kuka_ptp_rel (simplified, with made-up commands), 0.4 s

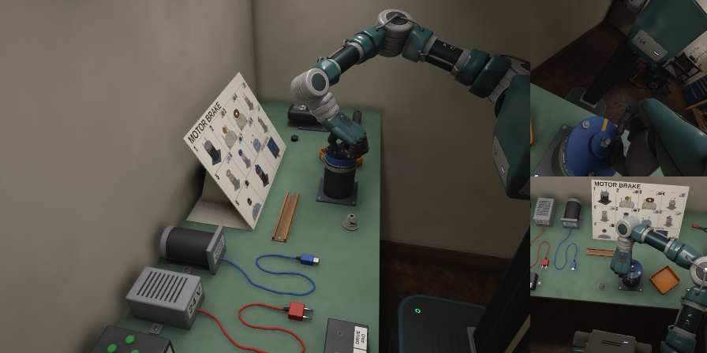R joints 109 21 -110 85 142 -94 -115, 445 -11 139, 0 0 -100, -99 14 0, 0, tips 17 35 106, 21 56 107, 6 43 69, -9 40 61, -21 39 55. Torso joints 615. Base. Camera 422 814 682, 24 -77 -59, -96 -26 -4

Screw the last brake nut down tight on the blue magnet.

PTP_REL {A1 -0.01, A2 -7.22, A3 2.74, A4 2.59, A5 -15.12, A6 -14.26, A7 -31.94}
GRIP(2.6)
SET_thumb({thumb_x -0.7, thumb_y -0.6, thumb_z -0.1})
SET_index({index_x -0.2, index_y 1.1, index_z 0.1})
